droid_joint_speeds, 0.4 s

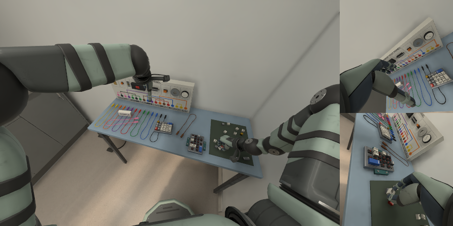R joints 133 36 -29 124 -34 17 -68, 395 -346 64, 1 0 -100, 95 30 1, 5, tips 13 27 105, 13 52 106, 6 36 57, -8 35 51. L joints 147 -1 43 84 44 -24 -3, 571 25 361, 0 0 -100, -100 0 0, 81, tips 13 10 103, 18 -89 104, 3 -89 105, -11 -90 102. Torso joints 771. Base. Camera 133 -13 684, 68 -9 -73, -13 -99 0

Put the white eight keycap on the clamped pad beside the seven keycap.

[-0.21, -0.64, 1.07, 0.09, 1.53, 0.79, 2.24, 1.00, 0.000, 0.000, 0.000, 0.000, 0.000, 0.000, 0.000, 0.000, 0.000, 0.000, 0.000, 0.000, 0.00, -0.01, 0.01, 0.00, 0.00, 0.00, 0.01, 0.00, 0.000, 0.000, 0.000, 0.000, 0.000, 0.000, 0.000, 0.000, 0.000, 0.000, 0.000, 0.000, 0.001, 0.000, 0.000, 0.000]
